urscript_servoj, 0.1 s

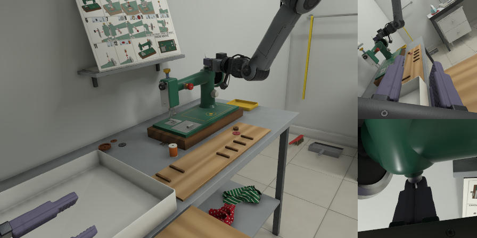R joints 22 32 -67 33 58 2 81, 588 -514 264, 97 -25 3, 25 97 1, 4. L joints 2 51 -84 49 61 93 -156, 153 328 226, 1 -100 0, -72 -1 -69, 38. Torso joints 691. Base. Camera -124 409 449, 66 -66 -36, -73 -68 -7
servoj([0.3787, 0.5651, -1.1740, 0.5787, 1.0196, 0.0409, 1.4161]) # right
rq_move(243) # right
servoj([0.0343, 0.8929, -1.4744, 0.8634, 1.0650, 1.6287, -2.7304]) # left
rq_move(152) # left
set_torso([0.691])
set_base([0.000, 0.000, 0.0000])

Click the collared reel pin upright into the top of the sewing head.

servoj([0.3787, 0.5600, -1.1715, 0.5702, 1.0223, 0.0459, 1.4191]) # right
rq_move(205) # right
servoj([0.0336, 0.8914, -1.4732, 0.8616, 1.0635, 1.6298, -2.7315]) # left
